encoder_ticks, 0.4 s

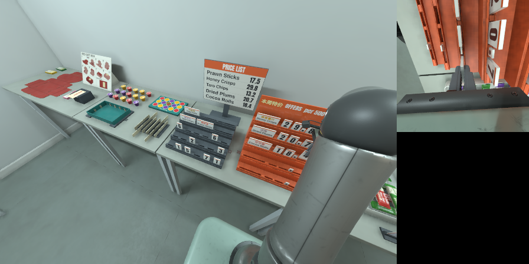R joints -10 27 -34 99 17 59 -120, 533 -135 170, 0 0 -100, 100 1 0, 5. Torso joints 532. Base. Camera 5 183 683, 62 29 -73, 42 -91 0
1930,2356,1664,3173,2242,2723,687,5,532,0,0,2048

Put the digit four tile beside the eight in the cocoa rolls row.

1933,2361,1669,3179,2245,2712,685,0,532,0,0,2048
